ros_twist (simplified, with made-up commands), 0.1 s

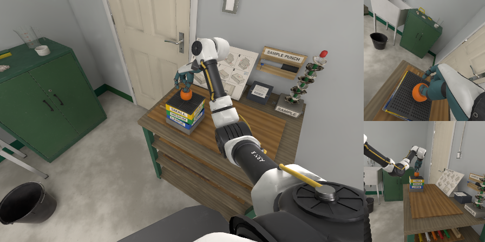R 595 -288 237, -5 9 -99, 86 51 0, 0, tips 16 45 123, 21 83 125, 6 36 74, -13 52 118, -21 39 60. Base. Head -24 49. Camera 62 -37 695, 60 -26 -76, -41 -91 0

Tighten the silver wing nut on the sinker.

twist: {linear: {x: 0.005, y: 0.006, z: -0.004}, angular: {x: 0.02, y: 0.03, z: -0.74}}
gripper: {position: 0.000}
thumb: {thumb_x: -0.026, thumb_y: -0.109, thumb_z: 0.054}
index: {index_x: 0.000, index_y: 0.000, index_z: 0.000}
middle: {middle_x: 0.000, middle_y: 0.000, middle_z: 0.000}
ring: {ring_x: -0.003, ring_y: 0.023, ring_z: 0.019}
little: {little_x: 0.000, little_y: 0.000, little_z: 0.000}
cmd_vel: {linear: {x: 0.000, y: 0.000}, angular: {z: 0.00}}
head: {pan: 0.00, tilt: 0.00}
